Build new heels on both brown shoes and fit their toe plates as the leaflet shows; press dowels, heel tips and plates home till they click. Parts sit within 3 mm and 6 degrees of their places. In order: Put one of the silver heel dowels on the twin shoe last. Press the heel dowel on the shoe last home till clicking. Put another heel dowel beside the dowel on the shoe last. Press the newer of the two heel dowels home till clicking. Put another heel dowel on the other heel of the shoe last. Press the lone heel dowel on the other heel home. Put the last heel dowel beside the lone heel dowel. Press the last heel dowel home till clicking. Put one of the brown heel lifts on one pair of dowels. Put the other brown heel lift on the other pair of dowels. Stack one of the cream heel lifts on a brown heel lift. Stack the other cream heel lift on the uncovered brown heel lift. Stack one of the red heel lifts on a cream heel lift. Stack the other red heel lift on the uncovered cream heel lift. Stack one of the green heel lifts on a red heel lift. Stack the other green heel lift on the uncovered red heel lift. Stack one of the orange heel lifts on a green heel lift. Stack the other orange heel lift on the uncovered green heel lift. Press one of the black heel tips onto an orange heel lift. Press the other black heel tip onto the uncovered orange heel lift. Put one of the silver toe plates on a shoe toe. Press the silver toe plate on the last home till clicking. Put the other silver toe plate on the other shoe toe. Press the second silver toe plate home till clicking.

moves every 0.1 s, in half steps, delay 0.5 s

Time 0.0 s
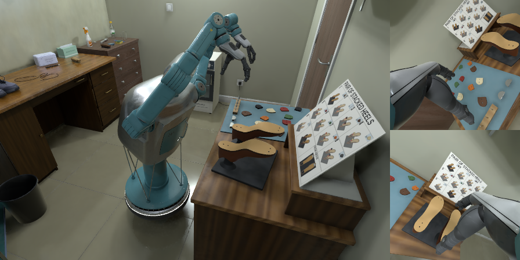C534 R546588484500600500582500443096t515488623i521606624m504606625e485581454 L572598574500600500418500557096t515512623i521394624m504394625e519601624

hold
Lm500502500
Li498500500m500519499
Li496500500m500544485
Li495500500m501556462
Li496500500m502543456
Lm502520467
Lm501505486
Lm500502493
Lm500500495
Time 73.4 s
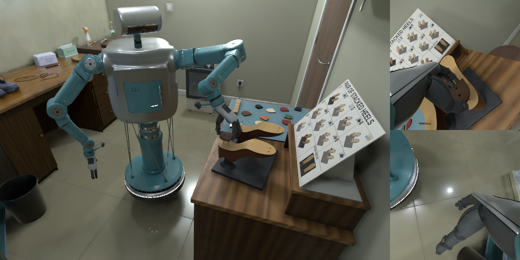C534 R337766527477586546521550416096t515488623i521606624m504606625e321645513 L538642448501600500414501552052t515490625i524423626m506423625e552574522

L500530500500498500500
L500528500t499493500
L500522500
Lt499495500i500503500m500502500
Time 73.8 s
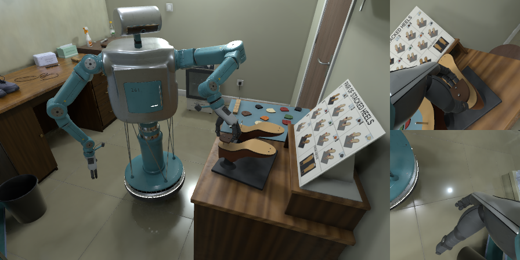C534 R337767527477586546521550416096t515488623i521606624m504606625e321645513 L538646448501600500414500551052t515490625i524423626m506423625e552575522

L500502500t500498500i500501500m500501500
Lt501501500i500499500m500499500
Lt501502500i500498500m500499500
Lt501502500i500498500m500498500
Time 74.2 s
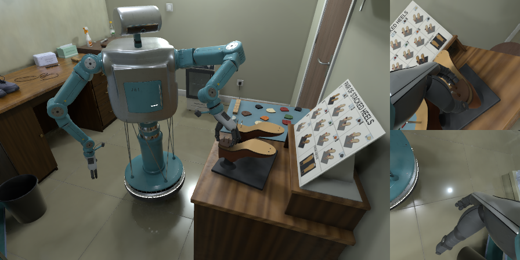C534 R337767527477586546521550416096t515488623i521606624m504606625e321645513 L537652448501600500413500550052t515490625i524423626m506423625e550575520

Lt500502500i500497500m500497500
hold
Lt500499500i500495500m500496500
Lt500498500
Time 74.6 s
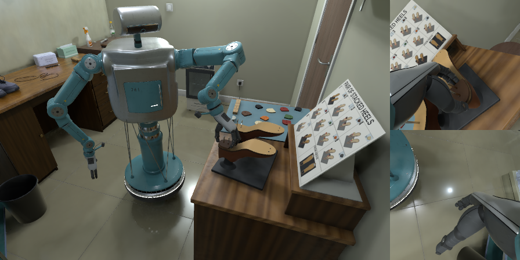C534 R337767527477586546521550416096t515488623i521606624m504606625e321645513 L537652448501600500413500550054t514491625i524422626m507422625e550576519

hold
Lt500498500
hold
L502486500
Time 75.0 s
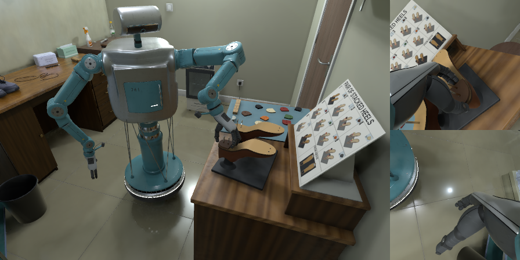C534 R337767527477586546521550416096t515488623i521606624m504606625e321645513 L537652448501600500413500550059t515493625i524419626m507419625e550576519

L502462500i500498500
L500440500
L498434500i499500500
L507442518500506500500m500499500
L521456553500516500500
L539472588500528500500
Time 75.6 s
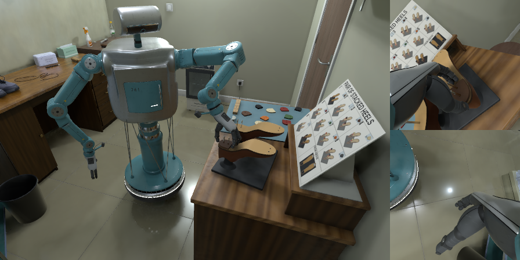C534 R337767527477586546521550416096t515488623i521606624m504606625e321645513 L538651448501600500413501550059t515491625i524416626m507417625e550575519

L547484610500540500500i501500500e565552654
L550494617502550500500e557594677
L549498619502556500500
L548502617502560500500t500501500
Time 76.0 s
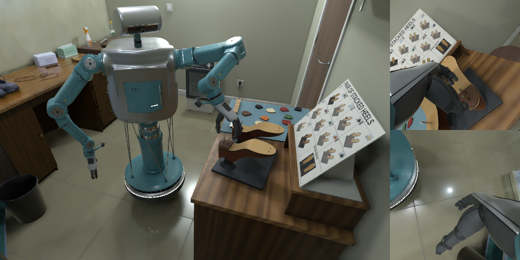C534 R337767527477586546521550416096t515488623i521606624m504606625e321645513 L538639449501600500414501551060t515490625i523416626m507416625e551570524

L549504619502564500500e466662650
L551508621502568500500e442642626
L555516624502570500500e434606604
L553524622502572500500i500499500m500499500
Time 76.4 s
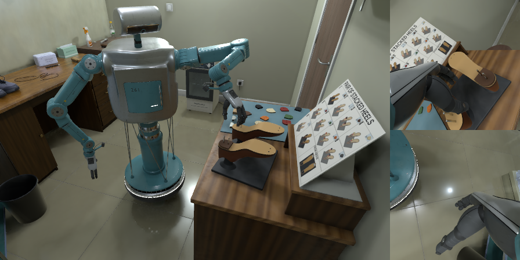C534 R337767527477586546521550416096t515488623i521606624m504606625e321645513 L547635470501600499431501572060t515490625i524416626m507416625e564580554

L553534620502574498500
L550544615502574500500
L548554613502574500500
L549558611502574500500
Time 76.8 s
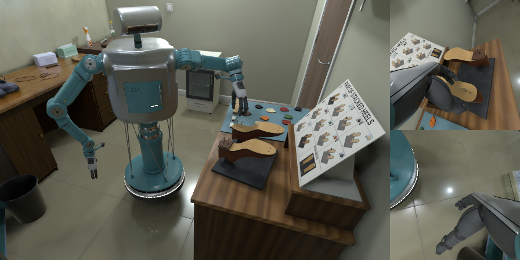C534 R337766527477586546521550416096t515488623i521606624m504606625e321645513 L557635494500600499470501595060t515491625i524416626m507416625e559612585

L549560611502570500500e499482514
L547560612504566501500e508454522
L548560613504562499500e515444517
L549558611504558499500e518456503
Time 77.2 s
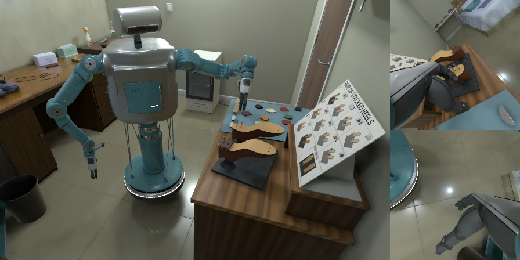C534 R337766527477586546521550416096t515488623i521606624m504606625e321645513 L568642519500600499522501598061t515491625i524415626m507415625e547625598

L549560611502552498500e518472493
L543552599502540498500
L533538575504526499500
L520522546504516499500
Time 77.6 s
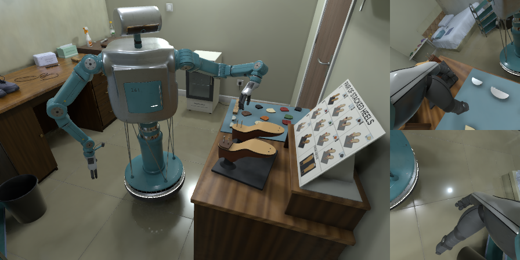C534 R337766527477586546521550416096t515488623i521606624m504606625e321645513 L577654541499600498566502575061t515491625i524415626m507415625e546623603

L511508520
hold
L502500500502500500500
hold
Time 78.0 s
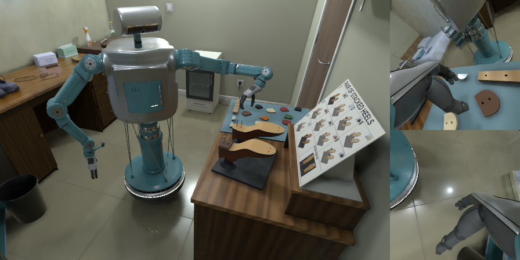C534 R337767527477586546521550416096t515488623i521606624m504606625e321645513 L587666563499600498589501546061t515491625i524415626m507415625e548617602

hold
hold
L500518502e500494502
L499538506e504490501
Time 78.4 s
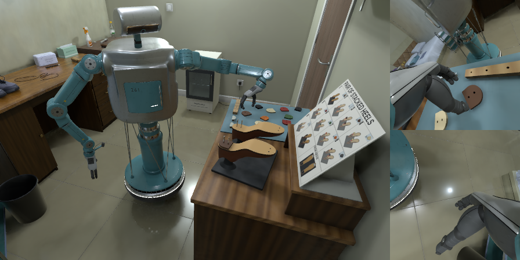C534 R337766527477586546521550416096t515488623i521606624m504606625e321645513 L589669569500600499592500540061t515491625i524415626m507415625e550616601

L501548506
L500546502
L500536500
L500526500
